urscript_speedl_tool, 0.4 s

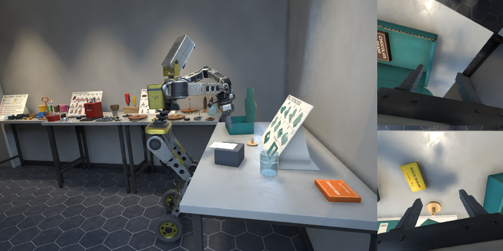R 214 302 1246, 17 99 0, 1 0 100, 80. L 308 291 1673, 18 98 -1, 4 0 100, 70. Base. Camera 418, -1 23 97, 100 6 0

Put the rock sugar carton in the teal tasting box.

speedl(in_tool([0.076, -0.160, -0.018, 0.00, 0.01, -0.02]), a=5) # right
rq_move(70) # right
speedl(in_tool([0.000, 0.000, 0.000, 0.00, 0.00, 0.00]), a=5) # left
rq_move(92) # left
set_base([0.000, 0.000, 0.000])
